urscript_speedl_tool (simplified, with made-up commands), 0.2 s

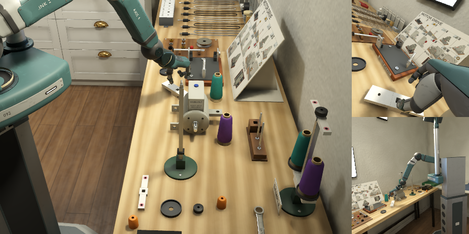R 12 773 1283, -2 97 25, 89 -10 44, 30, tips 15 16 124, 16 78 125, 6 43 74. Base. Camera 848, 0 60 80, 100 0 0

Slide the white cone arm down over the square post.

speedl(in_tool([-0.049, 0.015, 0.050, 0.32, -0.03, 0.21]), a=5)
rq_move(175)
set_thumb([0.000, 0.000, 0.000])
set_index([0.000, 0.000, 0.000])
set_middle([0.000, 0.000, 0.000])
set_base([0.000, 0.000, 0.00])
